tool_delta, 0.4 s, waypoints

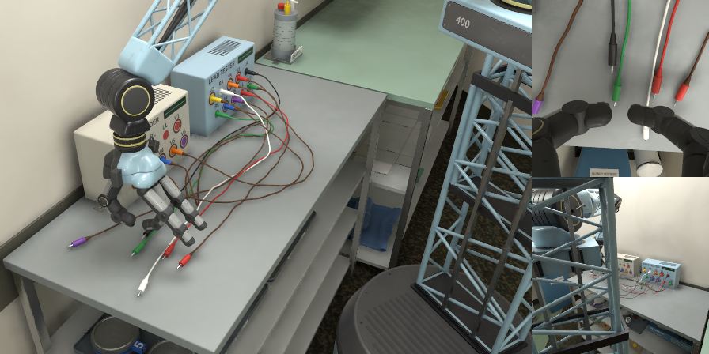R -228 729 853, 2 99 -13, 95 -6 -31, 16, tips 0 -21 157, 30 122 159, 0 18 160, -30 124 157. Base. Camera 790, 2 57 82, 100 -4 0

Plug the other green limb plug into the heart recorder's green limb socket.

R510496561501500500500t500500500i500503498m500500500r500500500 B500500500
